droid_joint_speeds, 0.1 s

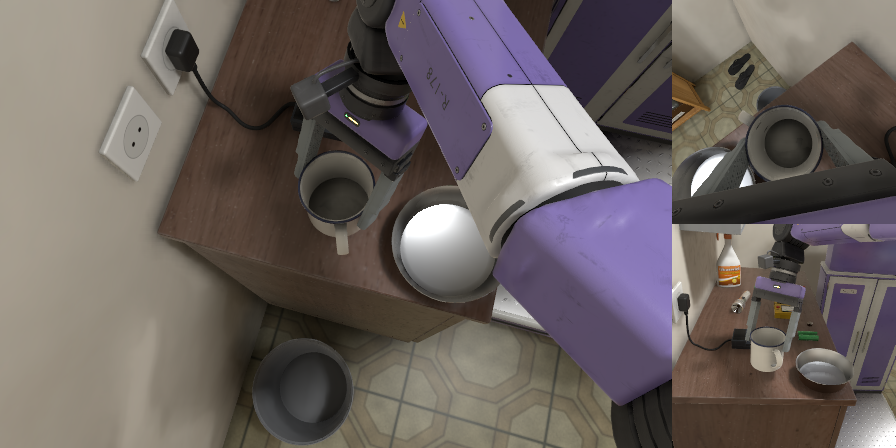R joints 41 99 104 109 106 89 -126, 413 -527 963, 38 -18 -91, -42 -91 0, 86. Torso joints 419. Camera 598 -446 1516, -25 -12 -96, -27 96 -5

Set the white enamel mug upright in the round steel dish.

[-0.39, 0.17, -0.17, 0.78, -0.04, 0.02, -0.06, 0.33, -0.001]
